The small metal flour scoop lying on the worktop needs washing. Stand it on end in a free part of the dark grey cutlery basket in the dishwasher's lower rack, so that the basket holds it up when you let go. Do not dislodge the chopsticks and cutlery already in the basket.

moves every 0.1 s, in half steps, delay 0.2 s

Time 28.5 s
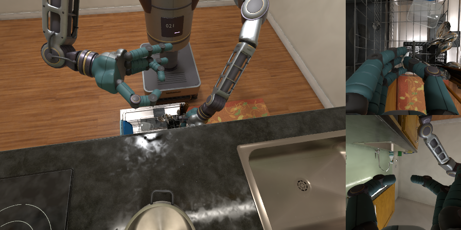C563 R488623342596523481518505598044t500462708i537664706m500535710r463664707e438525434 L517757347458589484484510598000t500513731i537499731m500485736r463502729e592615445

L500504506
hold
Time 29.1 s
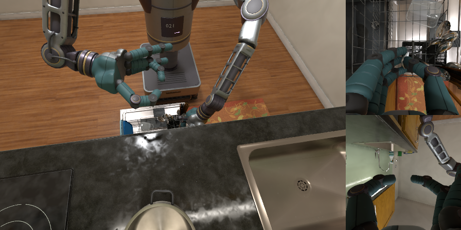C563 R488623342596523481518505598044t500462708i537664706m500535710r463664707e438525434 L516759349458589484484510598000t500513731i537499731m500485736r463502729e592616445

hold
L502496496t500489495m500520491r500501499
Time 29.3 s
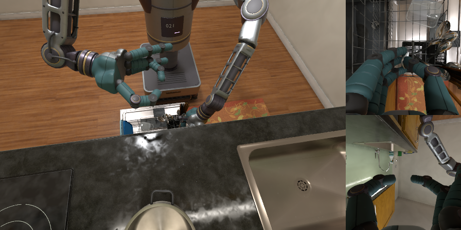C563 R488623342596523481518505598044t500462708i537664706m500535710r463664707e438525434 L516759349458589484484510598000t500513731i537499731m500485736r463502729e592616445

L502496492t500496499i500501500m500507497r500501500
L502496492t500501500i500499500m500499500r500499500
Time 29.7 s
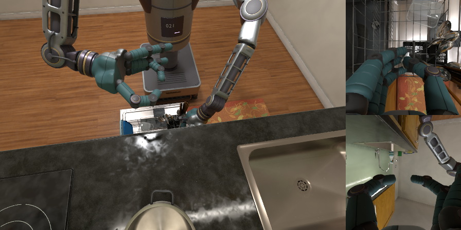C563 R488623342596523481518505598044t500462708i537664706m500535710r463664707e438525434 L517759347457589484484510598001t500514732i537499731m500484736r463502729e591616445

L500480502t500502499i500497500m500498499r500497500
L500464502t500506500i500492501m500495499r500491502e508484500
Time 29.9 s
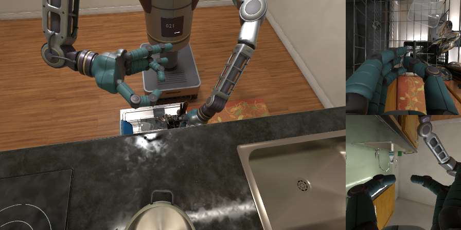C563 R488623342596523481518505598044t500462708i537664706m500535710r463664707e438525434 L517758347457589484484510598004t500515732i537497731m500483736r463501729e591617445

L500450502t500511500i500483502m500491499r500481504e512474499
L502436502t500511500i500482502r500479504e516462499
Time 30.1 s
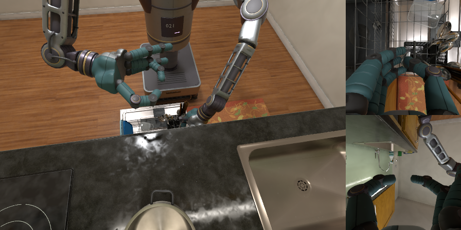C563 R488623342596523481518505598044t500462708i537664706m500535710r463664707e438525434 L517757347458589484484510598006t500516732i537496731m500482736r463499729e591615445

L502428504t500508500i500486502r500484503e516456497
L504416510i500492502m500499500r500491502e522448499
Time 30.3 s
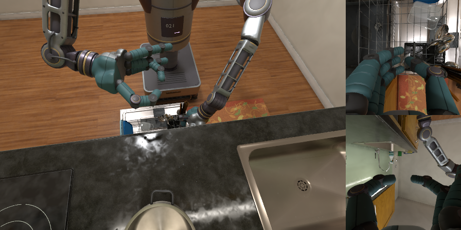C563 R488623342596523481518505598044t500462708i537664706m500535710r463664707e438525434 L517751347458589484484510598017t500523732i537486732m500477735r463488732e593612445

L505406516e528436505
L509396526i500498501r500497501e534422511
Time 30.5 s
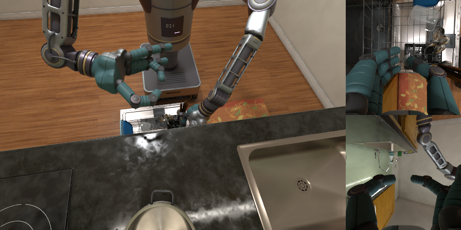C563 R488623342596523482518505598044t500462708i537664706m500535710r463664707e438525433 L517744347458589483484511598025t500527732i537477733m500474735r463478733e596606444

Re502510494 L511394534e537422516
L512398536e537430520
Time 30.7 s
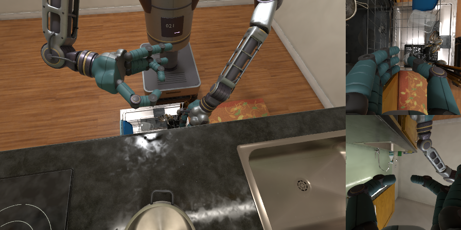C563 R488623342596523482518505598044t500462708i537664706m500535710r463664707e438525433 L518735349458589483483511598026t500528732i537475734m500474735r463476734e599597445

L511408532
L507424526
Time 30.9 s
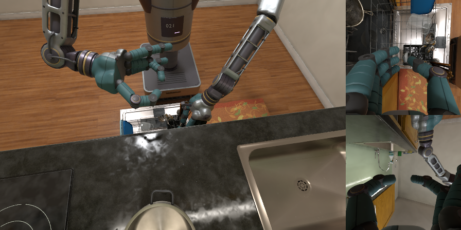C563 R488623342596523482518505598044t500462708i537664706m500535710r463664707e438525433 L519724352458589482483512598026t500528732i537475734m500474735r463475734e603587447

L505440520
L503460514
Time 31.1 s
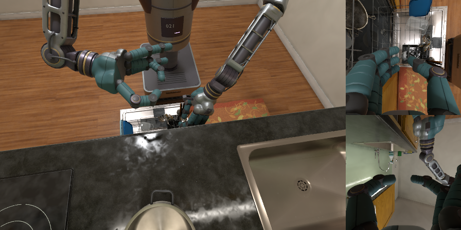C563 R488623342596523482518505598044t500462708i537664706m500535710r463664707e438526434 L520716356458589482483512598026t500528732i537475734m500474735r463474734e607579449

L504474508
L502486506
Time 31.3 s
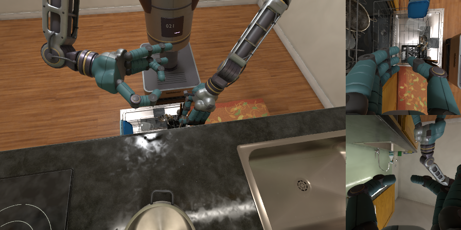C563 R488623342596523482518505598044t500462708i537664706m500535710r463664707e438525434 L520711357458589483484511598026t500528732i537475734m500474735r463474734e609573451

hold
L500496502
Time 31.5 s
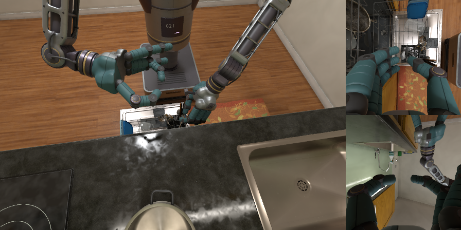C563 R488623342596523481518505598044t500462708i537664706m500535710r463664707e438525434 L521709358458589484484511598026t500528732i537475734m500474735r463474734e609572451

hold
hold
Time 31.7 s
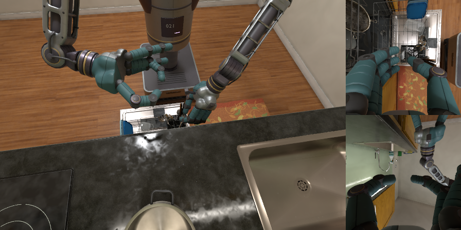C563 R488623342596523481518505598044t500462708i537664706m500535710r463664707e438525434 L521709358458589484484510598026t500528732i537475734m500474735r463474734e610571452

hold
hold
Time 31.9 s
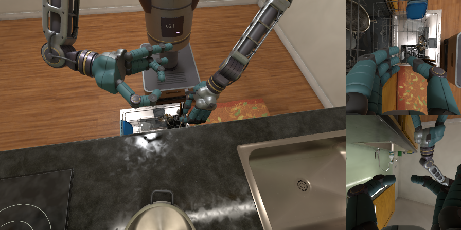C563 R488623342596523481518505598044t500462708i537664706m500535710r463664707e438525434 L521709358458589484484510598026t500528732i537475734m500474735r463474734e610572452

hold
hold
